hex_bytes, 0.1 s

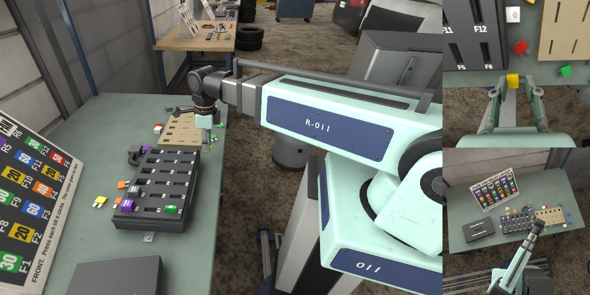R -50 472 618, 0 100 0, 6 0 100, 34. Base. Camera 537, 0 62 79, 100 0 0

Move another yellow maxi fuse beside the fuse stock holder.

91587D7E97FF802711AF8800800800
